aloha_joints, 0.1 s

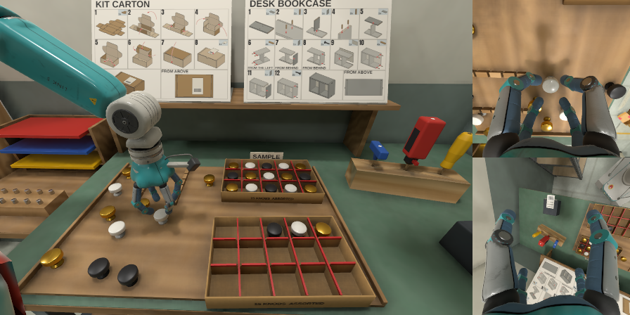R joints 128 21 -92 57 -71 105 147, 495 -43 569, 24 -34 -91, 4 94 -34, 126, tips 0 -73 123, 72 0 123, 0 72 123, -72 0 123. L joints 43 78 -85 116 -117 53 -42, 307 391 74, 1 -1 -100, -13 -99 1, 42, tips 0 28 123, 28 0 123, 0 -27 124, -28 0 123. Torso joints 590. Base. Head 37 32. Camera 147 54 406, 68 51 -53, 60 -80 0
[0.754, 1.363, -1.477, 2.018, -2.048, 0.931, -0.725, 0.33, 0.000, 0.028, 0.123, 0.028, 0.000, 0.123, 0.000, -0.027, 0.124, -0.028, 0.000, 0.123, 2.234, 0.365, -1.609, 1.000, -1.246, 1.831, 2.560, 1.00, 0.000, -0.073, 0.123, 0.072, 0.000, 0.123, 0.000, 0.072, 0.123, -0.072, 0.000, 0.123, 0.590, 0.000, 0.000, 0.000, 0.647, 0.560]

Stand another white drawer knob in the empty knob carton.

[0.731, 1.375, -1.484, 2.002, -2.053, 0.903, -0.747, 0.33, 0.000, 0.027, 0.123, 0.028, 0.000, 0.123, 0.000, -0.028, 0.124, -0.028, 0.000, 0.123, 2.234, 0.365, -1.610, 1.000, -1.247, 1.831, 2.559, 1.00, 0.000, -0.073, 0.123, 0.072, 0.000, 0.123, 0.000, 0.072, 0.123, -0.072, 0.000, 0.123, 0.590, 0.000, 0.000, 0.000, 0.646, 0.560]
